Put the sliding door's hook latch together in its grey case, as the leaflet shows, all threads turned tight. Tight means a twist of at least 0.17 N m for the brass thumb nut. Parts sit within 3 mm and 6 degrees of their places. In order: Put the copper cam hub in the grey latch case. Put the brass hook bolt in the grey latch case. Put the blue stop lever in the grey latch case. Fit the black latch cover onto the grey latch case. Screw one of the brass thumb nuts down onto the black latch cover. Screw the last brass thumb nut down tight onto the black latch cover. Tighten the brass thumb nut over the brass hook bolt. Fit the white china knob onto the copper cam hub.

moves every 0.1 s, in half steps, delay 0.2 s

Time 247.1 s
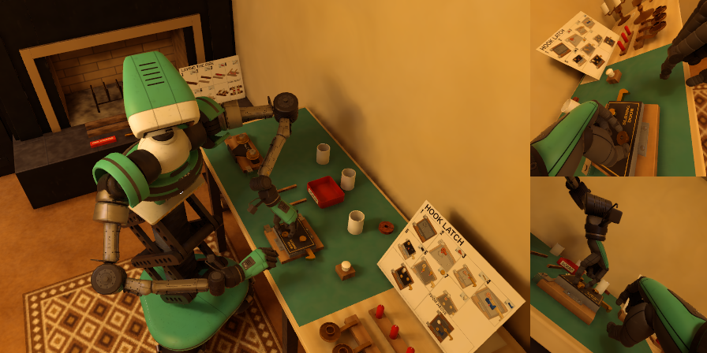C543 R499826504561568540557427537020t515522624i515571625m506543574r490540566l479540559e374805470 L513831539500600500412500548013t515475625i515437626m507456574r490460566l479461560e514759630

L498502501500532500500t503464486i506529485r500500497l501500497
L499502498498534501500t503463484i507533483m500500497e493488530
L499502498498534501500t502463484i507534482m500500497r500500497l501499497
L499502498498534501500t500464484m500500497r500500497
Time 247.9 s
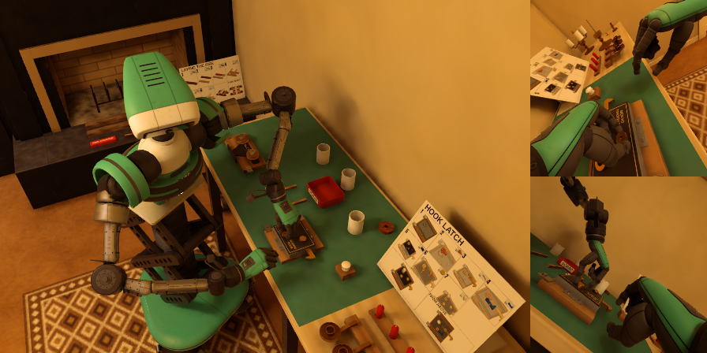C543 R499826504561568540557427537020t515522624i515571625m506543574r490540566l479540559e374805470 L512831539500600500440500580008t519471624i515439625m507456568r490460561l479460555e512758639

L503502501500534500500
L503502501498534501500t494465484i507534482m500500497l500499498
L503502501501534502500e496484512
L509504503502532499500t492470486m500499498r499499499
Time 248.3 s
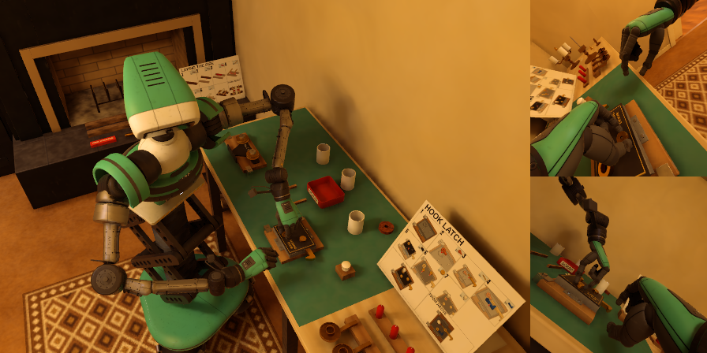C543 R499826504561568540557427537020t515522624i515571625m506543574r490540566l479540559e374805470 L511831539500600500464500593003t523466623i516441625m507456565r491459558l479460553e511758642

L513510506502532499500t497474487i506527485l500499499
L513508506500528500500
L511508507500518500500r500499499
hold
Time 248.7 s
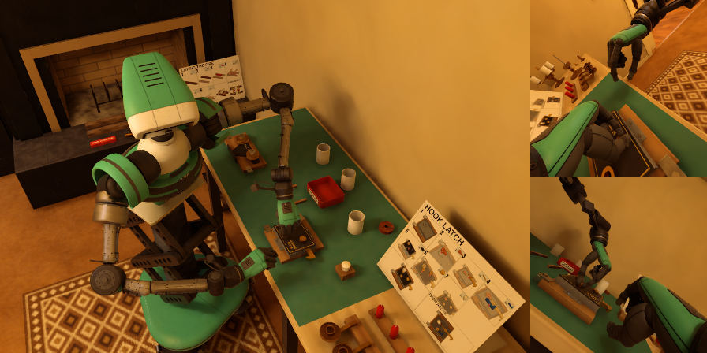C543 R499826504561568540557427537020t515522624i515571625m506543574r490540566l479540559e374805470 L511831538500600499485500599000t526461622i517445623m507455563r490458557l478459551e511757642

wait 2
Lt496479490i504523488m500500501
L511506507t493494498i501508496m500502503r500502502l501502502
Lt490511502i499489501m499503507r500501505l500501504
L511504507t490518503i498482502m499501510r500502509l500502505
